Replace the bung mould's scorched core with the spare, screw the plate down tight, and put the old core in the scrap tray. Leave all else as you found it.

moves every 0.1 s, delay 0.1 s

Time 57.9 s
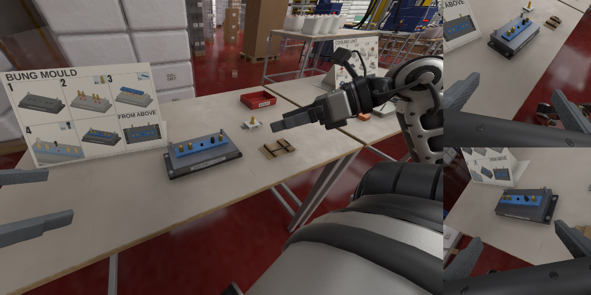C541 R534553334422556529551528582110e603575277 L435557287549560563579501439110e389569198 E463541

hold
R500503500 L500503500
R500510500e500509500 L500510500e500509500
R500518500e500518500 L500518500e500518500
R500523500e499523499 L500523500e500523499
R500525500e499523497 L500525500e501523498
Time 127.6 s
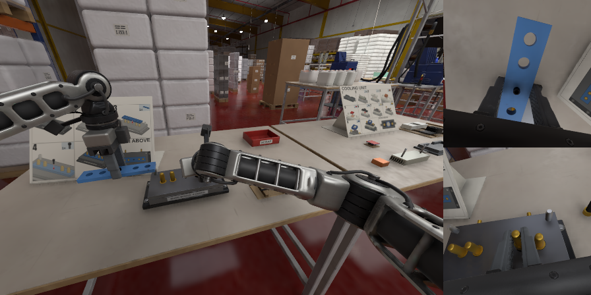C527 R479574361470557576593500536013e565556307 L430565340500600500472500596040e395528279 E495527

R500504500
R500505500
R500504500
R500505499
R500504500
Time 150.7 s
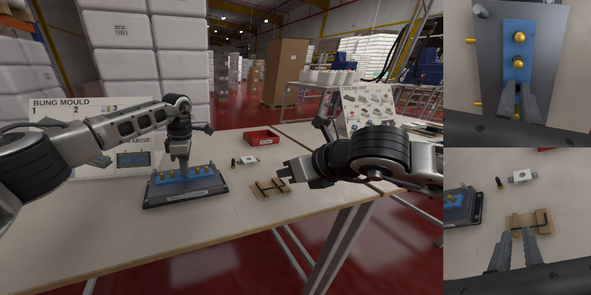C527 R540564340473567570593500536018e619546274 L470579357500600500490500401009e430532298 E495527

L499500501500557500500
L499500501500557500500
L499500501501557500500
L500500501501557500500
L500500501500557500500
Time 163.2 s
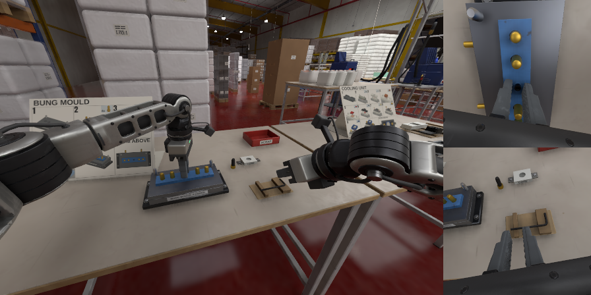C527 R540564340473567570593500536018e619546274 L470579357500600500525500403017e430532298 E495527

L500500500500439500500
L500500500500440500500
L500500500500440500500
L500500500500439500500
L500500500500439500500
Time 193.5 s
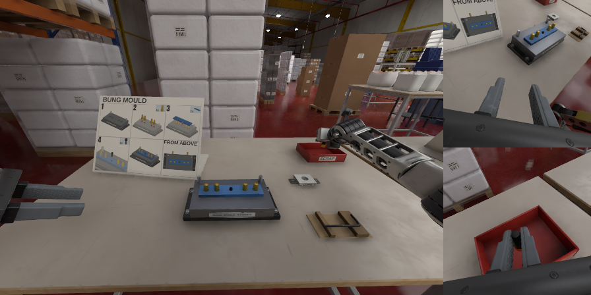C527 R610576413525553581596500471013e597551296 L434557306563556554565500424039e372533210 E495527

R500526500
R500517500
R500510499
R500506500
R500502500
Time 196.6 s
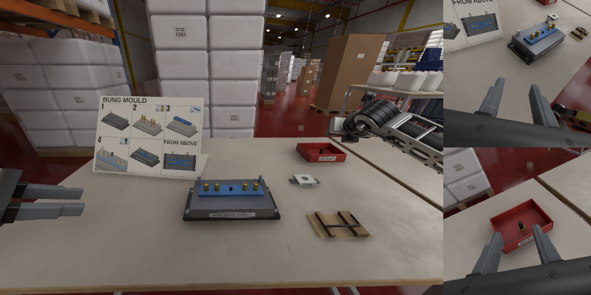C527 R603556388525553581596500471046e615546279 L434557306563556554565500424039e372533210 E495527

hold
hold
hold
hold
hold
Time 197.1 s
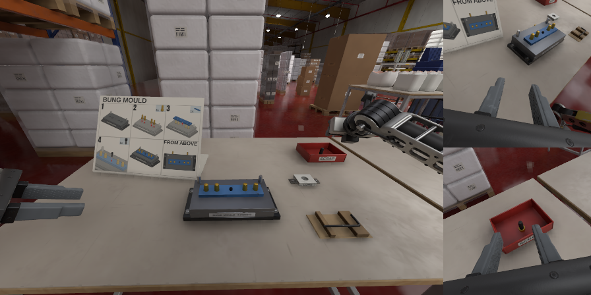C527 R603556388525553581596500471046e615546279 L434557306563556554565500424039e372533210 E495527

done
